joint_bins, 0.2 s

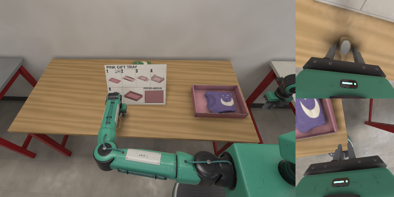R joints 98 51 -85 125 101 -96 75, 450 -199 986, 0 0 -100, -1 -100 0, 19. L joints 81 87 -94 82 92 -77 -2, 466 700 812, -1 -1 -100, 6 -100 1, 54. Torso joints 553. Base. Camera -64 441 1777, 58 6 -81, 5 -100 -4

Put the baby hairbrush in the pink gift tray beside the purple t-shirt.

128 128 128 128 128 128 128 43 128 128 128 129 128 127 128 110 128 128 128 128
